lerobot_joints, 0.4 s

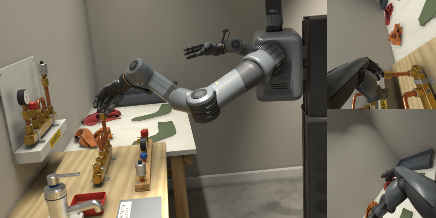R joints -42 42 51 134 -99 32 -113, 428 -388 325, 78 60 -21, 62 -79 5, 96, tips 17 -13 122, 29 106 123, 6 107 125, -18 107 121. L joints 48 51 -45 104 27 -64 2, 701 187 196, 49 45 -74, -71 70 -5, 33, tips 16 -22 123, 26 -71 125, 6 -72 125, -15 -72 121. Torso joints 662. Base. Camera 111 1616 579, 23 -94 -25, -97 -21 -10
{"right_j1.pos": -41.8, "right_j2.pos": 41.6, "right_j3.pos": 50.6, "right_j4.pos": 133.6, "right_j5.pos": -98.6, "right_j6.pos": 31.5, "right_j7.pos": -112.7, "right_grip.pos": 100, "right_thumb_x.pos": 16.8, "right_thumb_y.pos": -12.7, "right_thumb_z.pos": 121.9, "right_index_x.pos": 29.1, "right_index_y.pos": 106.0, "right_index_z.pos": 123.5, "right_middle_x.pos": 5.6, "right_middle_y.pos": 107.0, "right_middle_z.pos": 124.6, "right_ring_x.pos": -18.0, "right_ring_y.pos": 106.8, "right_ring_z.pos": 121.1, "left_j1.pos": 47.9, "left_j2.pos": 51.2, "left_j3.pos": -45.0, "left_j4.pos": 104.2, "left_j5.pos": 26.6, "left_j6.pos": -63.5, "left_j7.pos": 1.8, "left_grip.pos": 34, "left_thumb_x.pos": 16.5, "left_thumb_y.pos": -21.9, "left_thumb_z.pos": 123.2, "left_index_x.pos": 25.7, "left_index_y.pos": -70.6, "left_index_z.pos": 124.8, "left_middle_x.pos": 5.6, "left_middle_y.pos": -72.1, "left_middle_z.pos": 124.9, "left_ring_x.pos": -14.8, "left_ring_y.pos": -71.9, "left_ring_z.pos": 120.5, "t1.pos": 661.8, "forward.pos": 0.0, "left.pos": 0.0, "turn_left.pos": 0.0}

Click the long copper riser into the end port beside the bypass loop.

{"right_j1.pos": -41.8, "right_j2.pos": 41.6, "right_j3.pos": 50.8, "right_j4.pos": 133.6, "right_j5.pos": -98.4, "right_j6.pos": 31.7, "right_j7.pos": -112.8, "right_grip.pos": 100, "right_thumb_x.pos": 16.8, "right_thumb_y.pos": -12.7, "right_thumb_z.pos": 121.9, "right_index_x.pos": 29.1, "right_index_y.pos": 105.9, "right_index_z.pos": 123.5, "right_middle_x.pos": 5.6, "right_middle_y.pos": 107.0, "right_middle_z.pos": 124.6, "right_ring_x.pos": -18.0, "right_ring_y.pos": 106.8, "right_ring_z.pos": 121.1, "left_j1.pos": 49.6, "left_j2.pos": 51.3, "left_j3.pos": -45.1, "left_j4.pos": 105.5, "left_j5.pos": 28.0, "left_j6.pos": -66.8, "left_j7.pos": 1.2, "left_grip.pos": 42, "left_thumb_x.pos": 16.5, "left_thumb_y.pos": -18.9, "left_thumb_z.pos": 123.2, "left_index_x.pos": 26.7, "left_index_y.pos": -78.8, "left_index_z.pos": 125.2, "left_middle_x.pos": 5.6, "left_middle_y.pos": -74.1, "left_middle_z.pos": 124.9, "left_ring_x.pos": -14.8, "left_ring_y.pos": -74.9, "left_ring_z.pos": 120.5, "t1.pos": 661.4, "forward.pos": 0.0, "left.pos": 0.0, "turn_left.pos": 0.0}
